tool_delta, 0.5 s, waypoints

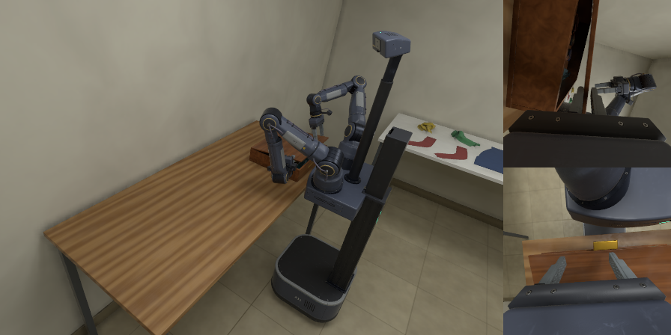R 494 804 1627, 30 93 -20, -56 1 -83, 82. L 328 871 1451, 41 4 91, -14 -98 10, 13. Base. Camera 1006, 6 55 83, 99 -11 0

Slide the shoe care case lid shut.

R510546509499508499503 L500500499500500500499 B500500500
